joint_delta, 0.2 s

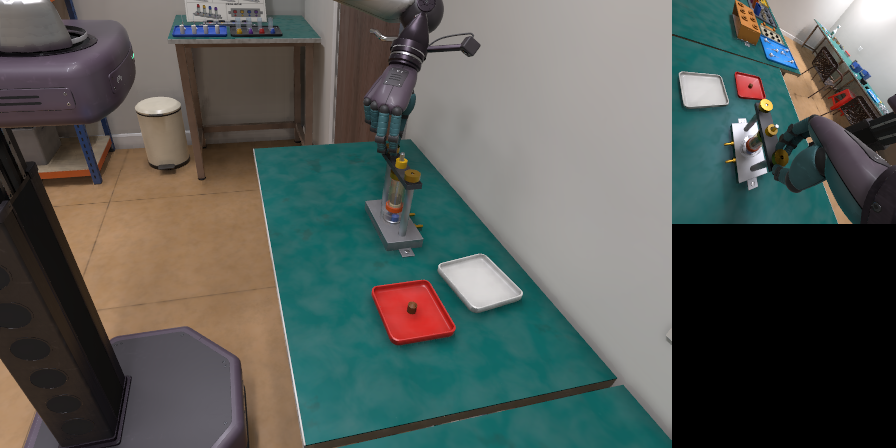R joints -38 87 -72 63 -135 -88 -67, 587 -16 150, 1 0 -100, -66 -75 -1, 19, tips 14 29 124, 24 64 125, 7 63 125, -10 41 58, -21 40 53. Torso joints 819. Base. Camera 306 -677 485, 21 78 -59, 97 -23 5

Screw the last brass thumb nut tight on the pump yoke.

R633505531356599308841485t503515496i499494498m500493497r499501498l500501498 B500500500
